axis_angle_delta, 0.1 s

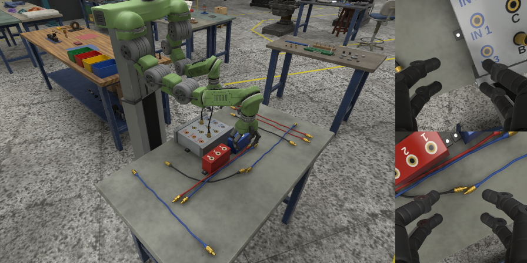R 667 -223 181, -4 13 -99, 70 71 7, 55, tips 19 -35 147, 18 35 146, -18 35 147, -18 -35 147. L 384 57 142, 7 -4 -100, -63 -78 -2, 54, tips 18 35 147, 18 -35 146, -18 -36 146, -18 35 146. Base. Camera 874 -1019 852, -39 69 -60, 87 48 -1

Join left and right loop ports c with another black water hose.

right position: 0.0 0.1 0.0; rotation: -0.57 0.82 0.02 0.1; gripper: 5.5; thumb: 0.0 -0.1 0.0; index: 0.0 0.1 0.0; middle: 0.0 0.0 0.0; ring: 0.0 0.0 0.0
left position: 0.0 0.1 0.0; gripper: 5.4; thumb: 0.0 0.1 0.0; index: 0.0 0.0 0.0; middle: 0.0 0.0 0.0
base: 2.3 0.9 2.5
